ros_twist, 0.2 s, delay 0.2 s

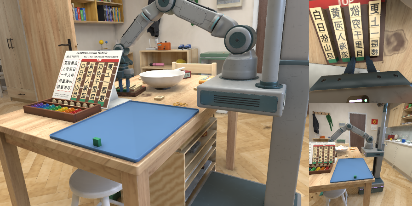R 677 36 37, 1 0 -100, -98 -21 -1, 31. Base. Camera -159 1058 334, 51 -81 -28, -85 -52 -5

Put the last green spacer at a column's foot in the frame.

twist: {linear: {x: -0.090, y: -0.022, z: 0.073}, angular: {x: 0.00, y: 0.00, z: -0.02}}
gripper: {position: 0.031}
cmd_vel: {linear: {x: 0.000, y: 0.000}, angular: {z: 0.00}}
